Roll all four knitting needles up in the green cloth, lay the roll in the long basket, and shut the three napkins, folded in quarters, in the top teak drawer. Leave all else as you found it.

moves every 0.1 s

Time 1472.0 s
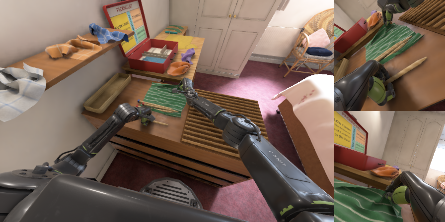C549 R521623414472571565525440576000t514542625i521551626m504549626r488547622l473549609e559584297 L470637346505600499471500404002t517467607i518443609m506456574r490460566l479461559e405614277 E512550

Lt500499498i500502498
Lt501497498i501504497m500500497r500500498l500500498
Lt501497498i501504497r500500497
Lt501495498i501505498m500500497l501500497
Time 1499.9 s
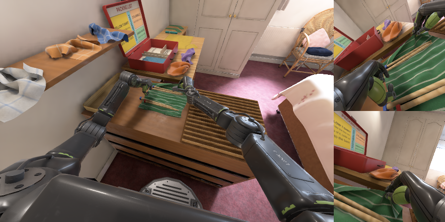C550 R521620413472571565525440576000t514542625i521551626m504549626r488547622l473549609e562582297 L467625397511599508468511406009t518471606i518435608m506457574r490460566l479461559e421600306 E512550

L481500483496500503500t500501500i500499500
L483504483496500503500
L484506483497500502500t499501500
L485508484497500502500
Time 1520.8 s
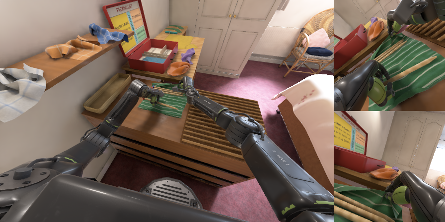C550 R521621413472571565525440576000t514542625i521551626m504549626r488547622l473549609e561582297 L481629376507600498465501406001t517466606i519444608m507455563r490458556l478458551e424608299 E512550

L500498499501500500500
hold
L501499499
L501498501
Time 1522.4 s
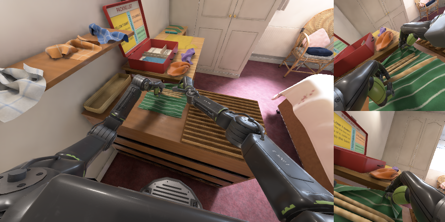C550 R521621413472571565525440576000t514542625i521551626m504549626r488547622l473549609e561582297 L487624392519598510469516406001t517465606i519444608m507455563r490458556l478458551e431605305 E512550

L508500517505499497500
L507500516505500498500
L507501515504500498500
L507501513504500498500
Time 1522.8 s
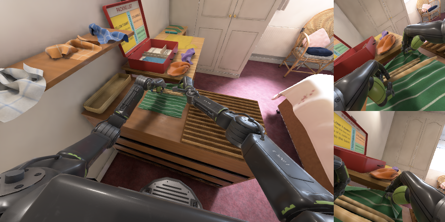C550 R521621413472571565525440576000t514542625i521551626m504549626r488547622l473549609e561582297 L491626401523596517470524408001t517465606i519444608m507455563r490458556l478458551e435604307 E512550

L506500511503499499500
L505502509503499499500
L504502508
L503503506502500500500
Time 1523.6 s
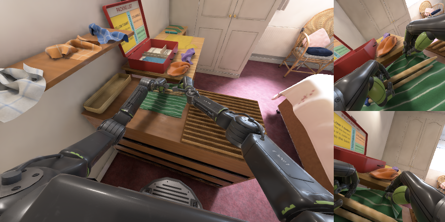C550 R521621413472571565525440576000t514542625i521551626m504549626r488547622l473549609e561582297 L494629408525594523472530409001t517465606i519444608m507455563r490458556l478458551e440602309 E512550

L501503503501500500500
L501502501
hold
L501498499
hold
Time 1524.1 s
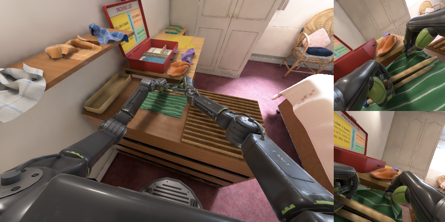C550 R521621413472571565525440576000t514542625i521551626m504549626r488547622l473549609e561582297 L495631410525594524472531409001t517465606i519444608m507455563r490458556l478458551e441602309 E512550

hold
L500500499
L499501499
L499501499500500501500
L498501499
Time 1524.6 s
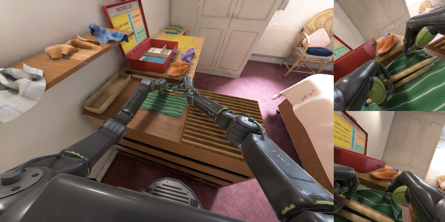C550 R521621413472571565525440576000t514542625i521551626m504549626r488547622l473549609e561582297 L494631410525594524472531409001t517465606i519444608m507455563r490458556l478458551e441602309 E512550

L498501498
L498502498
L499501499501499501500
L499501499
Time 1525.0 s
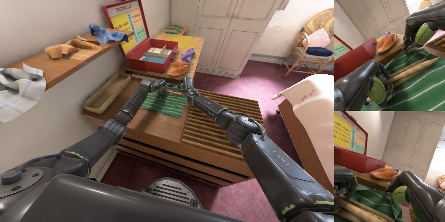C550 R521621413472571565525440576000t514542625i521551626m504549626r488547622l473549609e561582297 L493633410524594524472531409001t517465606i519444608m507455563r490458556l478458551e441602308 E512550

hold
hold
hold
Lt501497499i501503499
Lt500501500i500501500
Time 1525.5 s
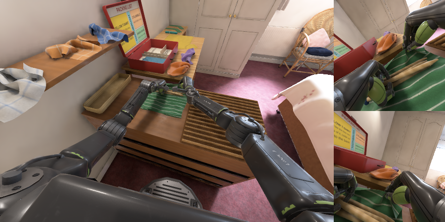C550 R521621413472571565525440576000t514542625i521551626m504549626r488547622l473549609e561582297 L493633409524594525472531409001t517465606i519444608m507455563r490458556l478458551e441603308 E512550

Lt500502500i500498500
Lt500503499i500497499
Lt500502500i500498499
Lt500501500i499497500m500500501r500500501l500500501
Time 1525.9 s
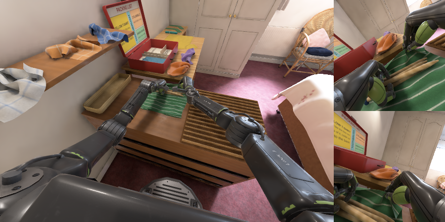C550 R521621413472571565525440576000t514542625i521551626m504549626r488547622l473549609e561582297 L493633409524594525472531409006t517469606i519441608m507455563r490458556l478458551e441603308 E512550

Lt500502500i499495500m500501505r500500503l500502504
Lt500501500m500502507r500501503l501503504
Lm500502508r500502506l500501504
Lm499500506l501500502
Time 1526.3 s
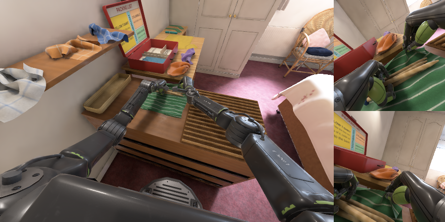C550 R521621413472571565525440576000t514542625i521551626m504549626r488547622l473549609e561582297 L493633409524594525472531409008t517470606i518436608m507457571r490460562l478460555e441603308 E512550

Lr500501504l500500502
Lm500500502
Lr500500502l500500502
Lm500500501
Ll501500502
L500498498r500500501
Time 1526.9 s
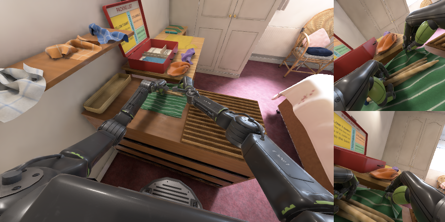C550 R521621413472571565525440576000t514542625i521551626m504549626r488547622l473549609e561582297 L493633409524594525472531409008t517470606i518436608m506457574r490460566l479461559e441603308 E512550

L500495498
L499492498l500500501
L498490498500501499500
L498489498
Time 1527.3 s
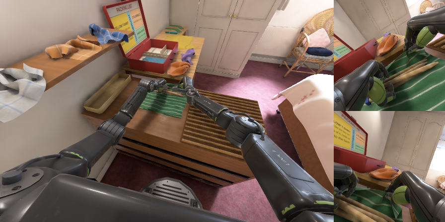C550 R521621413472571565525440576000t514542625i521551626m504549626r488547622l473549609e561582297 L493630409525594524472531409008t517470606i518436608m506457574r490460566l479461560e440602308 E512550

L498488498501500499500
L498488497501500498500t500501501i500499500
L496489497502501498500
L494488497503501497500t500502500i500498500
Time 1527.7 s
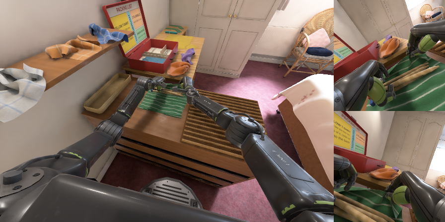C550 R521621413472571565525440576000t514542625i521551626m504549626r488547622l473549609e561582297 L492626408527593526472533410010t517471607i518435608m506457574r490460566l479461560e437603308 E512550

L491488497503502496500t500502500
L490488497504503495500t500502500i499498500
L489488497505503494500t500502500
L488488497505503494500t500502500i500498500
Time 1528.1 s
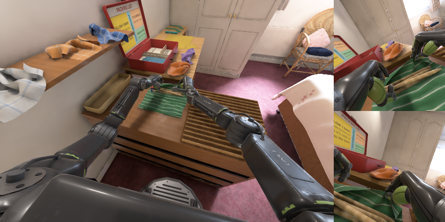C550 R521621413472571565525440576000t514542625i521551626m504549626r488547622l473549609e561582297 L488621408534589530472540413013t517473606i517433608m506457574r490460566l479461560e432604306 E512550

L488489497505503494500
L489490497504502494500t500502500i500498500
L491492497503502496500
L493493498503502497500
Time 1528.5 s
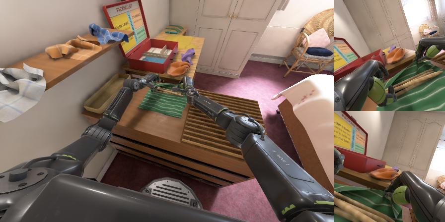C550 R521621413472571565525440576000t514542625i521551626m504549626r488547622l473549609e561582297 L483617407543584534472548417017t517476606i517431608m506457574r490460566l479461560e426605303 E512550

hold
hold
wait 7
Lt500503506i499495508m500500507r500500502
Lt501514515i500482516m499492528r499500518l501503508
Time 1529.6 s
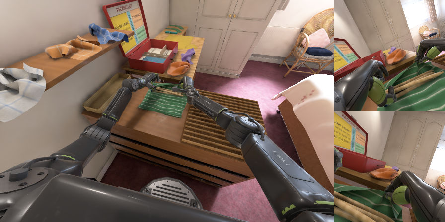C550 R521621413472571565525440576000t514542625i521551626m504549626r488547622l473549609e561582297 L482616407544583535472549418019t517477608i517429611m506457576r490460567l479461560e425605303 E512550

Lt501525517i501471515m498465546r497483544l500497531
Lt498530509i504473506m498442539r497451551l496469546
Lt497522501i503488500m499449519r498439532l492439533
Li503495499r500453509l493443509
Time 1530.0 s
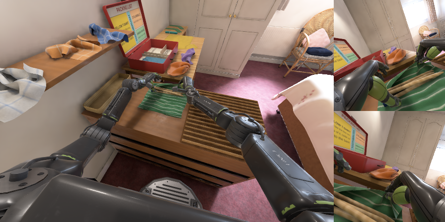C550 R521621413472571565525440576000t514542625i521551626m504549626r488547622l473549609e561582297 L482616407544583535472549418093t516508624i519397625m504404626r487416623l474429610e425605303 E512550

Lm500490499r501481499l498468494
Lr500492498l500489495
Lm500498500r500496499l500495497
L501498499501500500500t500494502i500501500m500501500r500502500l500501500
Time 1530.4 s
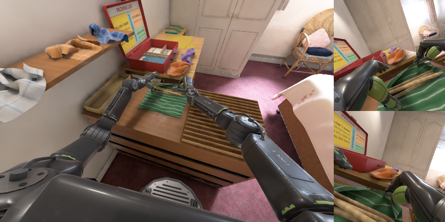C550 R521621413472571565525440576000t514542625i521551626m504549626r488547622l473549609e561582297 L482616407544583535472549418096t515512623i521395624m504394625r488394622l472397603e425605303 E512550

L503499500502500499500t500490503i500503501m500503501
L505499501503500499500t500493501i500508501m500505500r500505500l500503502
L506499502503500499500i500507501m500505500r500504500
L507499502503499499500t500499499i500505500m500510500r500504500l500503502
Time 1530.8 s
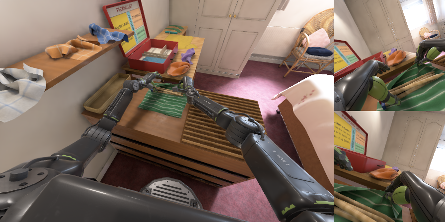C550 R521621413472571565525440576000t514542625i521551626m504549626r488547622l473549609e561582297 L483616408545581537473552419088t515503625i521401626m504398625r488399622l472402606e426606303 E512550

L507499503504499499500t500497500i500504500m500505500r500504500
L507499503505500500500t500496500i500504500m500510500r500510500l500504502
L508499503505500500500t500496500i500504500m500505500r500504500l500504501
L508499503504499499500t500489500i500510500m500510500r500510500l500505501
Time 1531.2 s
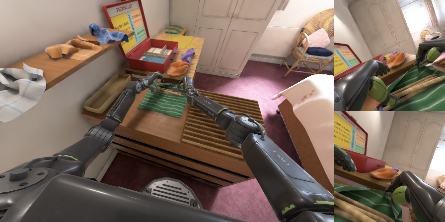C550 R521621413472571565525440576000t514542625i521551626m504549626r488547622l473549609e561582297 L487616410546578543474558423076t515499625i521407626m504409625r488408622l473408608e429606303 E512550

L508499504504500499500t500497500i500501500m500500499r500505500l500503501
L507499504505500499500t500499500i500501500m500503500r500502500l500505501
L506499503504500499500t500492500i500503500m500505500r500505500l500506500
L506499503503500499500t500490500i500510500m500511501r500505500l500505500
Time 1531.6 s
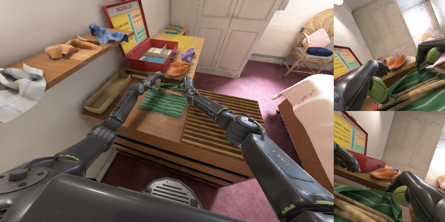C550 R521621413472571565525440576000t514542625i521551626m504549626r488547622l473549609e561582297 L490617412547574548475563426065t515493625i521412626m504414625r488413622l473415609e431606303 E512550

L506499504503500499500t500491500i500510500m500505500l500504500
L506502504503500499500t500497500i500505500m500505500r500505500l500505500
L505504504503500499500t500497500i500505500m500504500r500505500
L505505504503500499500t500497500i500505500m500505500r500505500l500504500
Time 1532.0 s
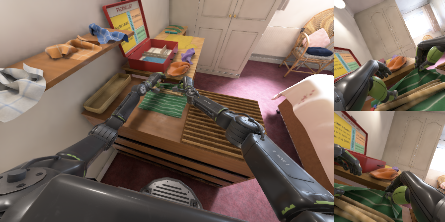C550 R521621413472571565525440576000t514542625i521551626m504549626r488547622l473549609e561582297 L492618415548571551476566429047t515485625i521422626m504423625r488421622l473421609e432605305 E512550

L505506504503500499500t500496500r500505500
L504506504503500499500t500495500i500504500m500504500r500505500l500503500
L504507504t500498499i500503499m500501499
L503507504502499500500t500493498i500506499m500503499r500504500l500503500
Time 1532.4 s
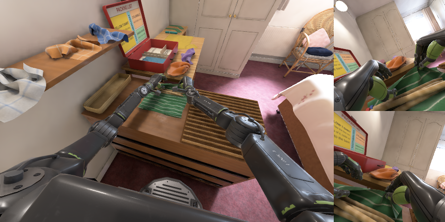C550 R521621413472571565525440576000t514542625i521551626m504549626r488547622l473549609e561582297 L494621417549569553477569432037t515480625i521428626m504427625r488426622l473425609e432602307 E512550

L504506503502499500500t500498500i500502500m500501500e510500502
L503505502502500499500t500495500i500502500m500502500r500504500l500504500e512502501
L503503502t500502500i500499500m500499500e514503500
L502502500501500500500t500497500i500503500m500501500
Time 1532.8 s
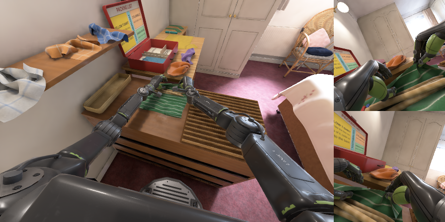C550 R521620413472571565525440576000t514542625i521551626m504549626r488547622l473549609e561582297 L495624419550567555478571433031t516476624i521431625m504429625r488431622l472429609e437603308 E512550

Lt499499500i500501500m500503500
Lt500498500m500501500
Lm500502500
Lt500498500i500502500m500499500
Lt500493499i500504499m500501500
Lt500501500i500499500
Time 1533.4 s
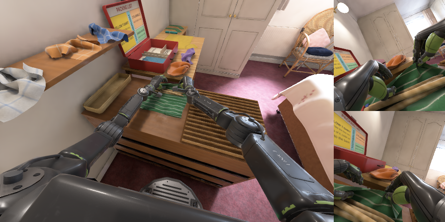C550 R521620413472571565525440576000t514542625i521551626m504549626r488547622l473549609e561582297 L495624419550567556478572434025t515472624i521434625m504430625r488431622l472429609e438603307 E512550

L501498498
Lt500504501
hold
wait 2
L501497500
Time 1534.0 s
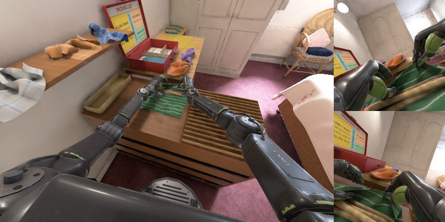C550 R521620413472571565525440576000t514542625i521551626m504549626r488547622l473549609e561582297 L495624419550567556478572434028t515475625i521432625m504431625r488431622l472429609e437603307 E512550

L501497502t500499499m500499500
L501498504t500499500i500501500m500501500
L502498505
L503498505
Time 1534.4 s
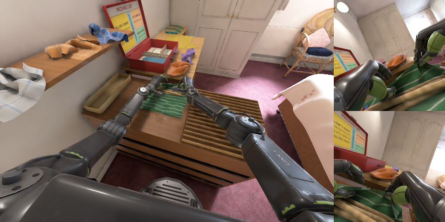C550 R521620413472571565525440576000t514542625i521551626m504549626r488547622l473549609e561582297 L495624421550567556478572434027t515474624i521432625m504432625r488431622l472429609e441602309 E512550

L502498505499500501500i500499500m500499500
L502498505i500500501m500500501
L501497505
L501499502i500501500m500501500
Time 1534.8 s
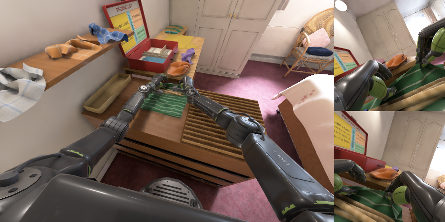C550 R521620413472571565525440576000t514542625i521551626m504549626r488547622l473549609e561582297 L496624424549568555477571433027t515474624i521432626m504432626r488431622l472429609e444599311 E512550

L501498501500500500500t500499500i500503500r500504500l500504500
Lt500494499i500505499m500502499r500508500l500508500
L500498499499500500500t500495500i500504500m500505500r500504500l500504500
Lt500495499i500503499m500502500r500504500l500504500
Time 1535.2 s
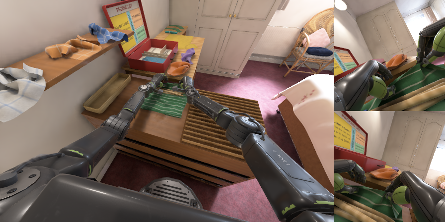C550 R521620413472571565525440576000t514542625i521551626m504549626r488547622l473549609e561582297 L496624424549568554477570433019t515470624i521437625m504434625r488437622l472435609e445598312 E512550

L499498498t500498500i500503500m500503500l500501500
Lt500498500m500501500r500504500l500504500
L499498498t500493498i500504499m500502499
L499498498499500501500t500497500i500503500m500504500
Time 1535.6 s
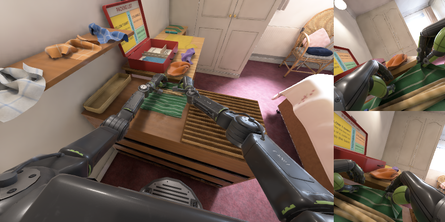C550 R521620413472571565525440576000t514542625i521551626m504549626r488547622l473549609e561582297 L496624424549568554477570432012t515466624i521440625m504437625r488441622l472439609e445598312 E512550

Lt500498501i500503501r500502500l500502500
L500498498i500502501m500504501
Lt500499500i500502499m500501500r500504500l500504500
L500498497499500500500t500491497i500506498m500503499r500505500l500505500
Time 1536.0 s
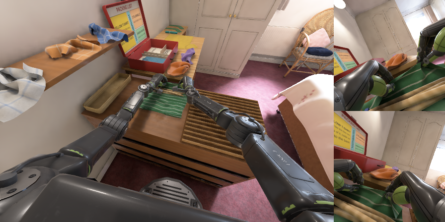C550 R521620413472571565525440576000t514542625i521551626m504549626r488547622l473549610e561582297 L495625424549569553477569432006t515464624i521443625m504441625r488444622l472442609e444598312 E512550

Lt500496499i500503499m500501499r500505500l501505500
L500497498499500501500t501491497i500505499m500503499
Lt502486495i500508497m500504499
L500497498t502484494i499509497m500504499
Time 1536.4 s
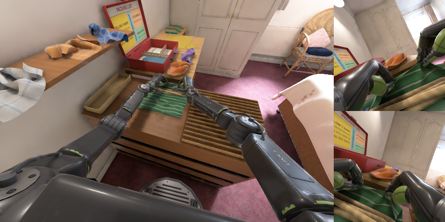C550 R521620413472571565525440576000t514542625i521551626m504549626r488547622l473549609e561582297 L495624424548570552476568431000t515458623i521446625m504445624r488448622l473446609e442598312 E512550

hold
Lt502485494i499510496m500502499r500501500l500501500
Li500511496
hold
